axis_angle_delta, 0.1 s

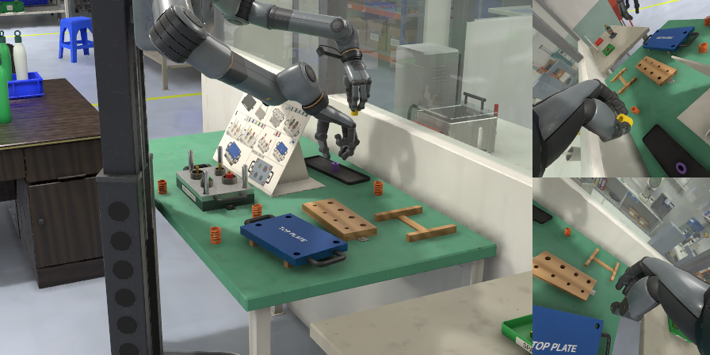R 462 -221 252, 0 0 -100, 92 40 1, 24, tips 17 26 124, 25 67 124, 6 67 124, -13 40 66. L 528 293 244, 0 0 -100, -38 92 0, 13, tips 17 -31 123, 25 -60 124, 6 -62 124, -14 -42 57. Base. Camera 419 -2049 828, -6 94 -33, 100 7 -1

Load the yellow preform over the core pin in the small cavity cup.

right position: 0.0 0.0 0.0; thumb: 0.0 0.0 0.0; index: 0.0 0.0 0.0; middle: 0.0 0.0 0.0; ring: 0.0 0.0 0.0
left position: -1.3 0.0 5.3; rotation: -0.63 0.76 -0.14 0.4; gripper: 0.0; thumb: 0.1 -1.0 -0.3; index: 0.0 0.5 -0.2; middle: 0.0 0.5 -0.2; ring: 0.0 0.0 0.0
base: 0.0 0.0 0.0
